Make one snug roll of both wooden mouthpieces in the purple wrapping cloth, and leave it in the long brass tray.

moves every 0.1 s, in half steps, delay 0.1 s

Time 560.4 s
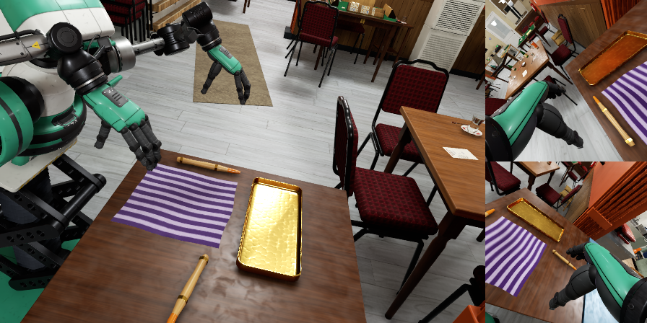C534 R465600397501600500598499480096t515488623i521606624m504606625r487607622l472604602e376568346 L508606488500600500402500521096t515512623i521394624m504394625r487393622l472396602e459596566

hold
B495499501
B482496503
B466492506
R488494500 L488492500 B454489509
B451488509
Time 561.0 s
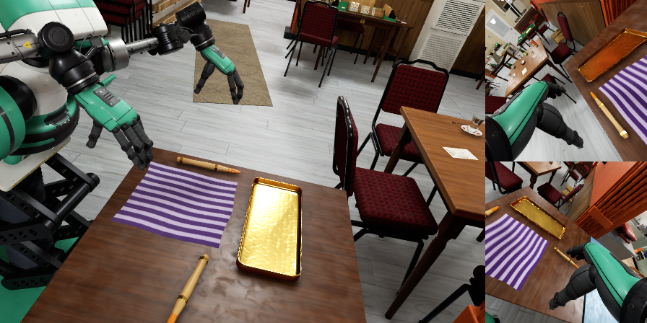C534 R455600398500600500598500481096t515488623i521606624m504606625r487607622l472604602e367568346 L497607490500600500402500519096t515512623i521394624m504394625r487393622l472396602e446596567

B458490508
B474493505
hold
hold
hold
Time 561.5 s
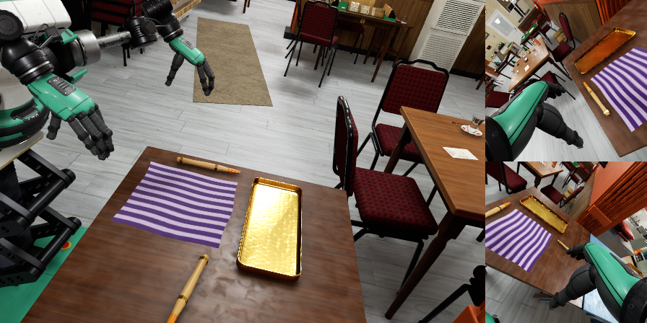C534 R443600399501600500598499483096t515488623i521606624m504606625r487607622l472604602e356568346 L484606491500600500402500518096t515512623i521394624m504394625r487393622l472396602e433596568

hold
hold
hold
hold
hold
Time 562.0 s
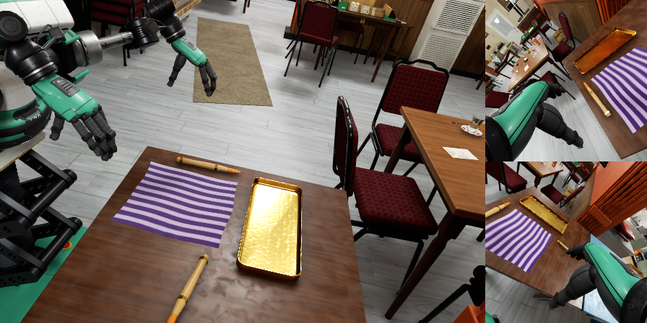C534 R443600399501600500598499483096t515488623i521606624m504606625r487607622l472604602e356568346 L484606491500600500402500518096t515512623i521394624m504394625r487393622l472396602e433596568

hold
hold
hold
Lr500501500
Li501500500m501500500r500518501l500505503
